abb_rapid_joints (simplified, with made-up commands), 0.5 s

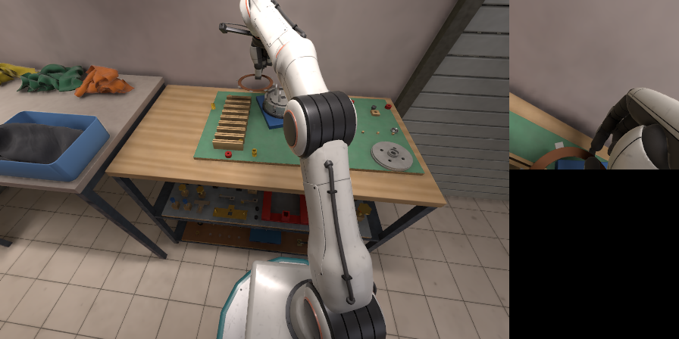R joints -19 39 47 -39 69 12, 831 215 902, 4 -1 -100, 99 -13 4, 2, tips 24 48 155, 25 82 157, 9 62 99, -14 58 88, -31 57 79. Torso joints 253. Base. Head 5 52. Camera 17 164 1313, 62 6 -78, 9 -100 0
MoveAbsJ [-18.9,39.0,47.3,-38.8,69.2,12.3], v10, fine, tool0;
g_MoveTo 2.4;
Set_thumb [24.4,48.2,154.6];
Set_index [25.4,82.2,157.3];
Set_middle [8.8,61.6,99.1];
Set_ring [-13.9,58.0,88.2];
Set_little [-30.6,56.9,79.3];
Set_torso [253.1];
Set_base [0.0,0.0,0.0];
Set_head [5.3,51.6];

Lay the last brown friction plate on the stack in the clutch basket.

MoveAbsJ [-10.4,35.6,52.1,-16.9,60.2,-15.7], v200, fine, tool0;
g_MoveTo 0.0;
Set_thumb [24.5,52.7,152.8];
Set_index [26.4,78.6,154.7];
Set_middle [8.7,61.6,99.7];
Set_ring [-13.9,58.1,88.2];
Set_little [-30.3,56.9,79.1];
Set_base [0.0,-0.1,0.0];
